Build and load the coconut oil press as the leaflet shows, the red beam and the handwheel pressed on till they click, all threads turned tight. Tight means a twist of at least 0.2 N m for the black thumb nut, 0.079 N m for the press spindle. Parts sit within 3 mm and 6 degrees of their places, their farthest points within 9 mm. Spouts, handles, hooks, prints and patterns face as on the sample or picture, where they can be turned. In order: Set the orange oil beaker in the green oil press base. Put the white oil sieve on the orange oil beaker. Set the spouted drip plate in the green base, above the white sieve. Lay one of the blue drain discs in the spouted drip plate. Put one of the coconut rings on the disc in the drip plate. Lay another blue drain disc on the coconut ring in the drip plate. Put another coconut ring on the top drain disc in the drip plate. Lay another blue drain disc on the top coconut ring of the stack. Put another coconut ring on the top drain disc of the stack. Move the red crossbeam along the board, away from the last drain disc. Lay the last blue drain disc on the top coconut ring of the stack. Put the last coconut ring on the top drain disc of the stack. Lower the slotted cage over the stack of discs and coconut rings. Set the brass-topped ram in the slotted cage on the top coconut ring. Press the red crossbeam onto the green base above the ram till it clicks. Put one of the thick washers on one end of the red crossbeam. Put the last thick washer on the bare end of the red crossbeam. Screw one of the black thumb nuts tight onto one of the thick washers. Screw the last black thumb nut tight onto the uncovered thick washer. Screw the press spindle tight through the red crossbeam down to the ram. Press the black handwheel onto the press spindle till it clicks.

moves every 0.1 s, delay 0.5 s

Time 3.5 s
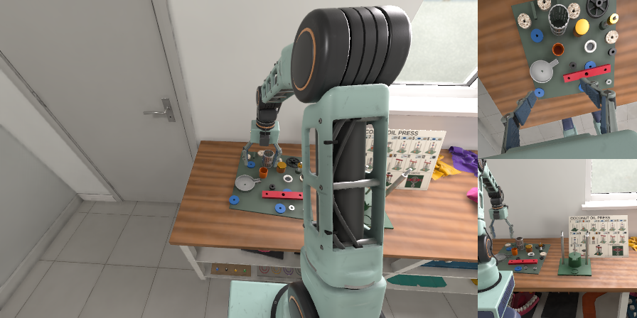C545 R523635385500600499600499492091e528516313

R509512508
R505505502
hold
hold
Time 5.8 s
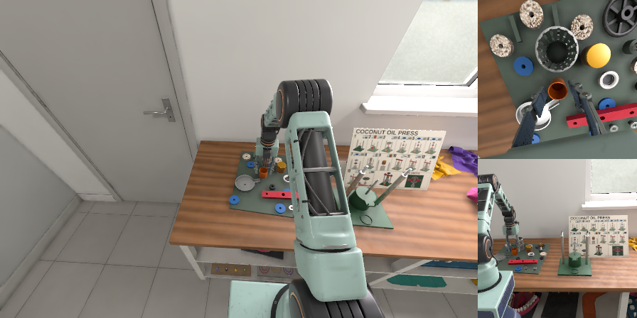C545 R531667402500600500599499489052e531541334

hold
hold
hold
R501501499
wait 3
R500494500
R500487500
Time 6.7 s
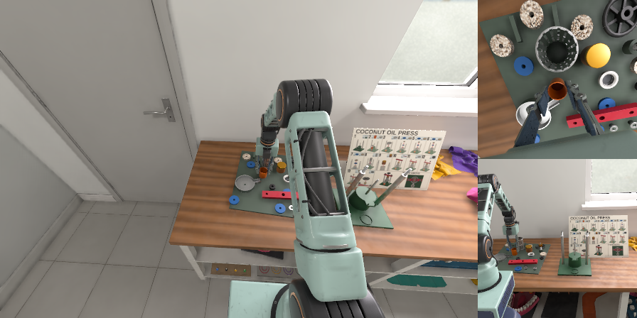C545 R531667402501600500599499490041e531541334

R498483499
R496483496
R497484490
R502486482
R514489474
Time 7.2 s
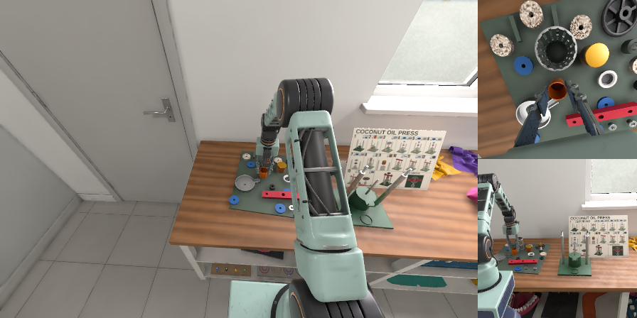C545 R531664402500600500599499489041e531539333

R526490468
R538492464
R544494463
R548497464
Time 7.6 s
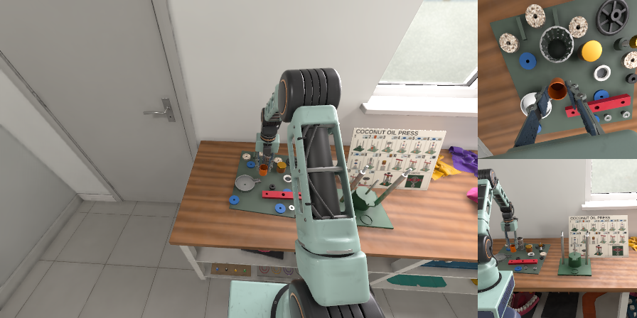C545 R530657397501600500599499489041e531533329

R549499466500499500500
R550500467
R551500467
R550501469499500500500
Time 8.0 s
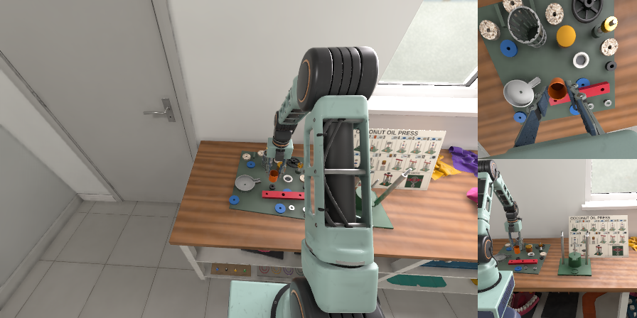C545 R545654382500600500599500489041e538522320

R552502470
R552503471
R552503471499499500500
R553504473
